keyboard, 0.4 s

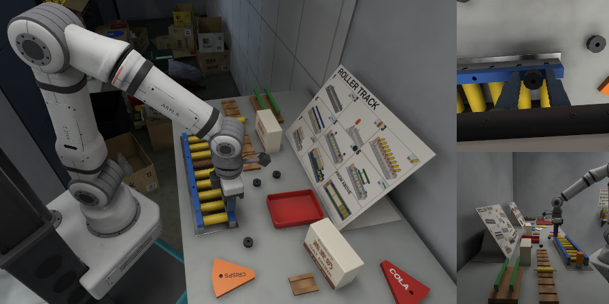R -4 617 454, 0 100 0, 24 0 -97, 33. Base. Camera 683, -1 69 72, 100 1 0

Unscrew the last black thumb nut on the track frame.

> x19
